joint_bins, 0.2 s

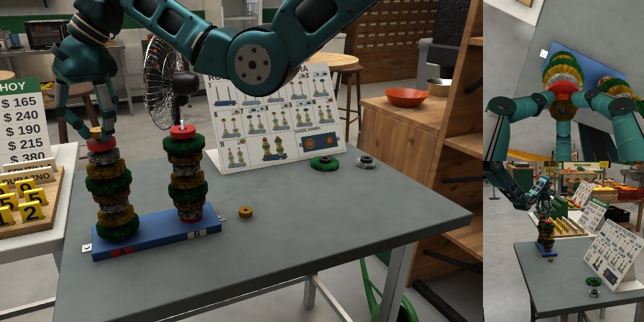R joints -16 41 79 24 -87 147, 599 192 246, 0 0 -100, -57 -82 0, 24, tips 0 -20 152, 17 10 151, -18 11 151. Torso joints 834. Base. Camera 29 472 452, 58 -69 -42, -77 -64 -2

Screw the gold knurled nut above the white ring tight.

128 127 130 128 127 129 16 128 128 128 128 128 128 128 128 128 128 128 128 128
